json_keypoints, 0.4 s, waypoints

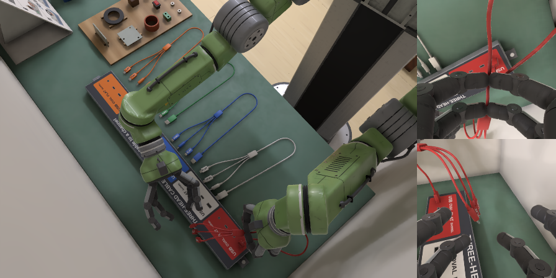R 668 -111 96, 42 80 -42, 89 -46 0, 88, tips 18 -46 147, 18 58 147, -18 20 150, -18 -27 147. L 605 53 140, 12 -12 -98, 69 72 0, 0, tips 19 8 131, 18 -5 131, -18 -6 132, -18 8 132. Base. Camera 782 -5 980, -32 -17 -93, -61 79 6
{"right": {"points": [617.8, -207.8, 146.5, 619.9, -86.5, 95.5, 715.7, -136.0, 95.7], "thumb": [18.4, -46.2, 146.7], "index": [18.4, 57.6, 146.7], "middle": [-18.4, 20.1, 150.4], "ring": [-18.4, -27.5, 147.0]}, "left": {"points": [590.4, 68.0, 258.4, 612.1, 60.5, 140.1, 598.3, 46.1, 140.2], "thumb": [18.7, 8.5, 131.3], "index": [18.4, -4.7, 131.4], "middle": [-18.4, -6.1, 131.9], "ring": [-18.4, 7.6, 132.0]}, "base": [0.0, 0.0, 0.000]}

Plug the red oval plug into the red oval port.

{"right": {"points": [617.9, -207.9, 146.4, 620.0, -86.6, 95.4, 715.8, -136.1, 95.6], "thumb": [18.4, -45.6, 147.1], "index": [18.4, 57.3, 146.8], "middle": [-18.4, 19.4, 150.8], "ring": [-18.4, -27.0, 147.6]}, "left": {"points": [590.6, 68.0, 258.2, 612.3, 60.5, 140.0, 598.5, 46.0, 140.1], "thumb": [18.7, 0.9, 126.2], "index": [18.4, 6.2, 124.3], "middle": [-18.4, 5.9, 124.6], "ring": [-18.4, -3.9, 124.5]}, "base": [0.1, 0.1, 0.000]}
